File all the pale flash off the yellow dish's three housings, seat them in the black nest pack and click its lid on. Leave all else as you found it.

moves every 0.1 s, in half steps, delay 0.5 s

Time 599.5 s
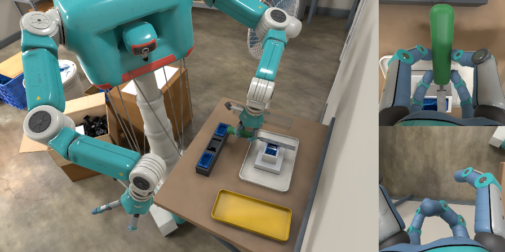C546 R433679328457590493589544515071t500398603i532500623m500483579r468500623e391616361 L528687408486599506464489593033t500523622i523500622m500476622r477500622e554616471

L457494516i463498474m504537474r535497476
L481496505i463498473m504537474r535497476
L512500491i463498474m504537474r535498476
L532500482t501475486i463498473m504537474r535498476
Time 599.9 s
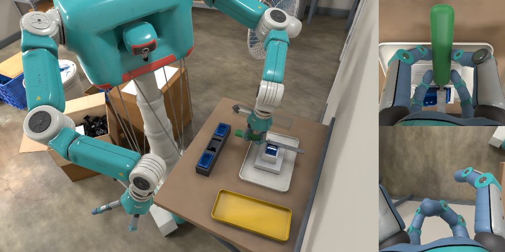C546 R433679328457590493589544515071t500398603i532500623m500483579r468500623e391616361 L533687404486599506464489593033t500523622i523500622m500476622r477500622e553616469

L537500480500502500500t501475486i463498473m504537474r535498476
L516498490t501475486i463498473m504537474r535498476
L482496504t501475486i463498473m504537474r535498476
L460494513i463498473m504537474r535498475
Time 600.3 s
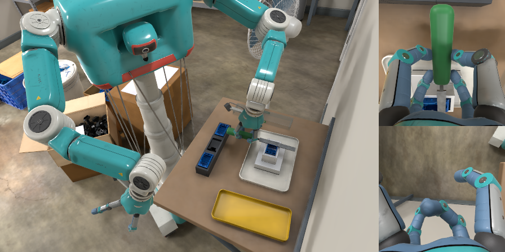C546 R433679328457590493589544515071t500398603i532500623m500483579r468500623e391616361 L527687406486599506464489593033t500523622i523500622m500476622r477500622e553616470

L455492517501502504500t501475486i463498473m504537474r535498476
L477494508t501475486i463498473m504537474r535498476
L511498494t501475486i463498473m504537474r535498476
L532500482500500500500t501475486i463498473m504537474r535498476
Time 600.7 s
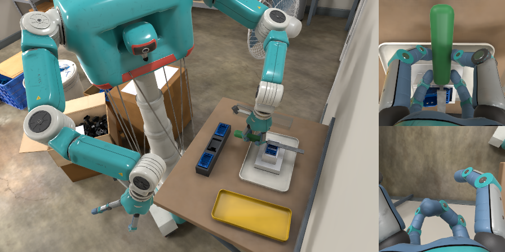C546 R433679328457590493589544515071t500398603i532500623m500483579r468500623e391616361 L533687403487599506464489593033t500523622i524500622m500476622r477500622e553616469

L537500478t501475486i463498473m504537474r535498476
L515498488t501475486i463498473m504537474r535498476
L484494504t501475486i463498473m504537474r535498476
L462494514t501475486i463498473m504537474r535498475
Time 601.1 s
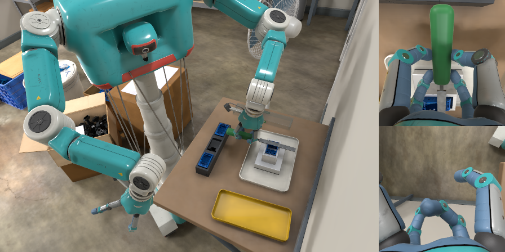C546 R433679328457590493589544515071t500398603i532500623m500483579r468500623e391616361 L527686405486599506464489593033t500523622i524500622m500476622r477500622e553616469

L458496518501502504500t501475486i463498473m504537474r535498476
L480496509t501475486i463498473m504537474r535498476
L513498495t501475486i463498473m503537474r535498476
L534500483500502500500t501475486i463498473m503537474r535498476
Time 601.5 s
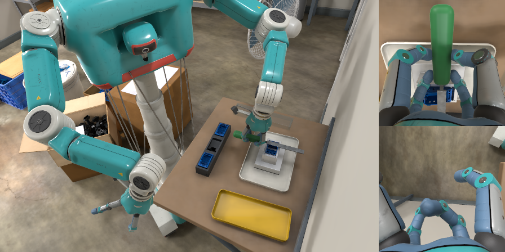C546 R433679328457590493589544515071t500398603i532500623m500483579r468500623e391616361 L532686402487599506463490592033t500523622i524500622m500476622r477500622e552615468

L539502479t501475486i463498473m503537474r535498476
L516500490t501475486i463498473m503537474r535498476e493506494
L483498506t501475486i463498473m503537474r535498476
L459496515501500502500t501475486i463498473m503537474r535498476
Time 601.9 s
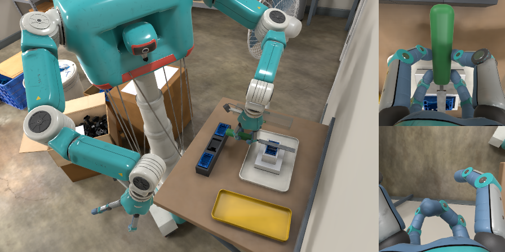C546 R433679328457590493589544515071t500398603i532500623m500483579r468500623e391616361 L526686404486599506464489593033t500523622i523500622m500476622r477500622e552616468

L455494517t501475486i463498473m503537474r535498476
L468496512t501475486i463498473m503537474r535498476
Lt501475486i463498473m503537474r535498476
L497498503t501475486i463498473m503537474r535498476
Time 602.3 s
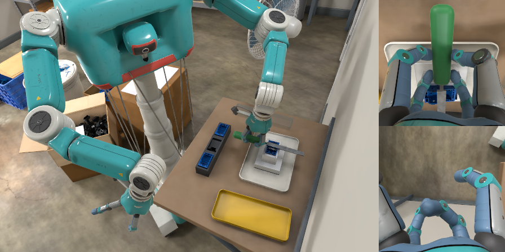C546 R433679328457590493589544515071t500398603i532500623m500483579r468500623e391616361 L531686401486599506464490593033t500523622i523500622m500476622r477500622e551616467

Lt501475486i463498473m503537474r535498476
Lt501475486i463498473m503537474r535498476
L499500504500500500500t501475486i463498473m503537474r535498476
L503508508497500492500t501475486i463498473m503537474r535498476
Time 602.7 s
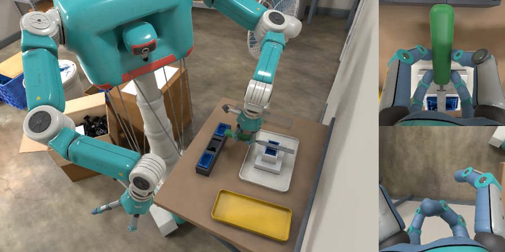C546 R433679328457590493589544515071t500398603i532500623m500483579r468500623e391616361 L524686403486599506464489593033t500523622i523500622m500476622r477500622e551617468

L505516513495500487500t501475486i463498473m503537474r535498476
L507520514492500484500t501475486i463498473m503537474r535498476
L502520518493498486500t501475486i463498473m503537474r535498476
L487514524497498492500t501475486i463498473m503537475r535498476
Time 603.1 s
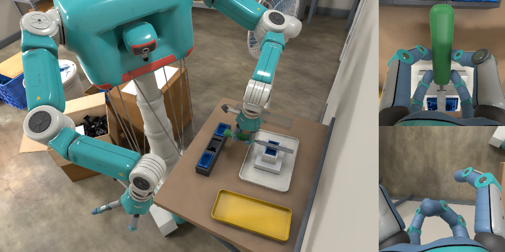C546 R433679328457590493589544515071t500398603i532500623m500483579r468500623e391616361 L524686404486599506464489593033t500523622i523500622m500476622r477500622e551617468

L472510529t501475486i463498473m503537475r535498476
L464506528501500504500t501475486i463498473m503537474r535498476
L470500524t501475486i463498473m503537474r535498476
L501498508t501475486i463498473m503537474r535498476
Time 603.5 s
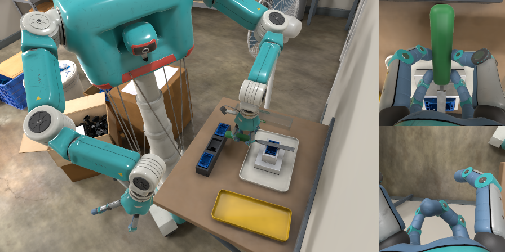C546 R433679328457590493589544515071t500398603i532500623m500483579r468500623e391616361 L525689405497600501464498593033t500523622i523500622m500476622r477500622e552617470

L530496493t501475486i463498473m503537474r535498476
L541494485500500500500t501475486i463498473m503537475r535498476
L531496486t501475486i463498473m503537475r535498476
L500498500t501475486i463498473m503537474r535498476
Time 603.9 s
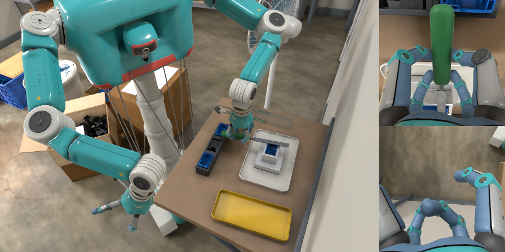C546 R433679328457590493589544515071t500398603i532500623m500483579r468500623e391616361 L521691410499600500463500593033t500523622i523500622m500476622r477500622e553619472

L470500511t501475486i463498473m503537475r535498476
L455502517501500504500t501475486i463498473m503537474r535498476
L464500513i463498473m503537474r536498476
L497498499i463498473m503537475r536498476
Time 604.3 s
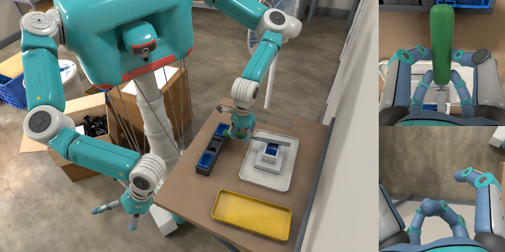C546 R433679328457590493589544515071t500398603i532500623m500483579r468500623e391616361 L525691410499600500463500593033t500523622i524500622m500476622r477500622e554618473

L526496484i463498473m503537475r536498476
L539494477500500500500i463498473m503537475r536498476
L530496483i463498473m503537475r536498476
L499498498i463498473m503537475r536498476
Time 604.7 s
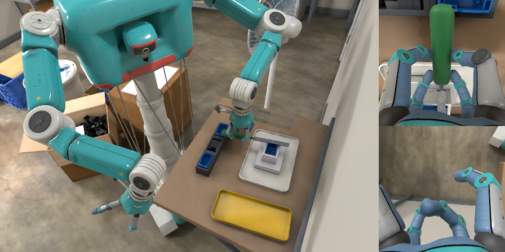C546 R433679328457590493589544515071t500398603i532500623m500483579r468500623e391616361 L521691411499600500463499593033t500523622i523500622m500476622r477500622e553619472

L470500511i463498473m503537475r536498476
L455502517i463498473m503537474r536498475
L464500513501502504500i463498473m503537474r536498475
L496498499i463498473m503537474r536498475
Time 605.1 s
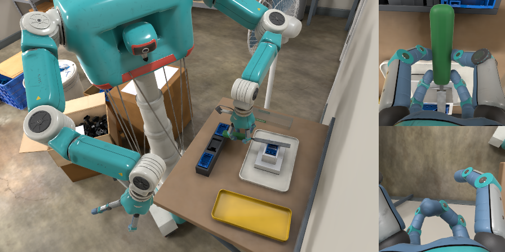C546 R433679328457590493589544515071t500398603i532500623m500483579r468500623e391616361 L524691408499600500463499593033t500523622i524500622m500476622r477500622e553618471

L525496487500500500500i463498473m503537475r536498476e497502499
L537494480i463498473m503537475r536498476
L530494483i463498473m503537474r536498475
L499494496i463498473m503537475r536498476
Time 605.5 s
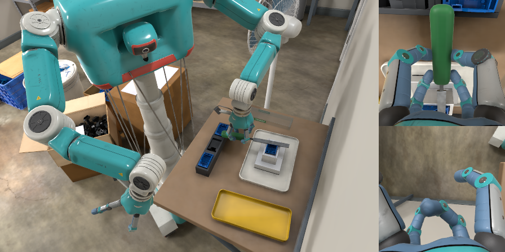C546 R433679328457590493589544515071t500398603i532500623m500483579r468500623e391616361 L519691410499600500463500593033t500523622i524500622m500476622r477500622e552619471

L471496508i463498473m503537475r536498476
L457498516501504502500i463498473m503537474r536498475
L464500513i463498473m503537474r536498475
L496498499i463498473m503537474r536498475
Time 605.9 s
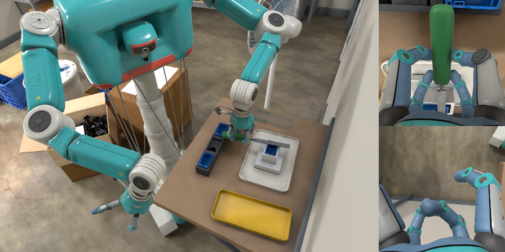C546 R433678328457590493589544515071t500398603i532500623m500483579r468500623e391616361 L524691407499600500462500593033t500523622i524500622m500476622r477500622e552618471

L525494487i463498473m503537475r536498476
L539492479i463498473m503537475r536498476
L532494482i463498473m503537475r536498476
L501496496i463498473m503537475r536498476
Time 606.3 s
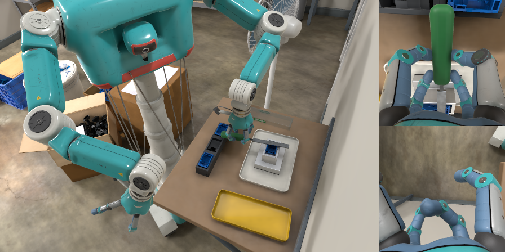C546 R433679328457590493589544515071t500398603i532500623m500483579r468500623e391616361 L519691409499600500463500593033t500523622i524500622m500476622r477500622e552619470

L473498508i463498473m503537475r536498476
L459502515i463498473m503537475r536498476
L469502514503500501500i463498473m503537474r536498475
L498498501i463498473m503537475r536498476
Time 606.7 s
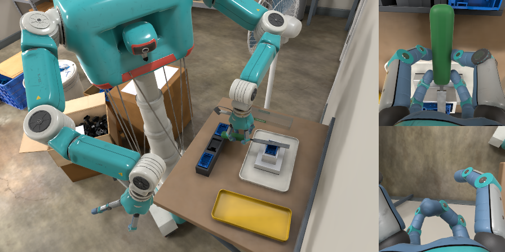C546 R433679328457590493589544515071t500398603i532500623m500483579r468500623e391616361 L523690407499600500463500593033t500523622i524500622m500476622r477500622e552618470

L525496487i463498473m503537475r536498476
L539494479i463498473m503537475r536498476
L530496483500500500500i463498473m503537475r536498476
L498498494i463498473m503537475r536498476
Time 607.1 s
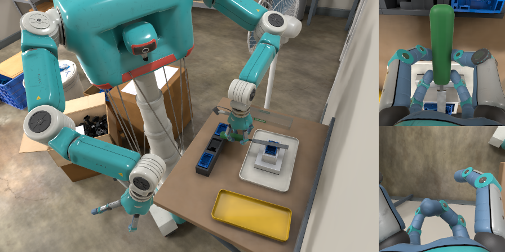C546 R433679328457590493589544515071t500398603i532500623m500483579r468500623e391616361 L519690407499600500463500593033t500523622i524500622m500476622r477500622e551619469

L465500504501502502500t501475485i463498473m503537475r536498475
L452502509501502504500i463498473m503537474r536498475
L459502509i463498473m503537475r536498475
L476500505i463498473m503537475r536498476
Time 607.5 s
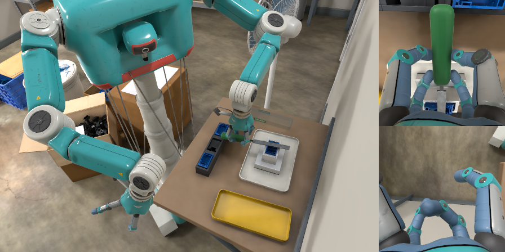C546 R433679328457590493589544515071t500398603i532500623m500483579r468500623e391616361 L523690405499600500463499593033t500523622i524500622m500476622r477500622e551617468

Li463498473m503537475r536498476
Li463498473m503537475r536498476
Li463498473m503537475r536498476
Li463498473m503537475r536498476
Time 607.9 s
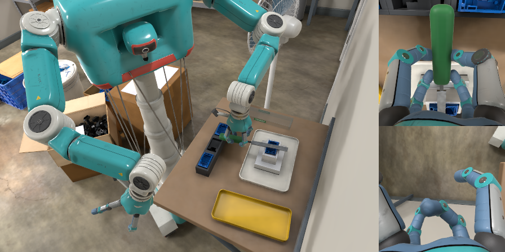C546 R433679328457590493589544515071t500398603i532500623m500483579r468500623e391616361 L517690405499600500464499593033t500523622i524500622m500476622r477500622e549619467

L507496495i463498473m503537475r536498476
L519496482i463498473m503537475r536498476
L530496472500500500500i463498473m503537475r536498476
L533496469i463498473m503537475r536498476
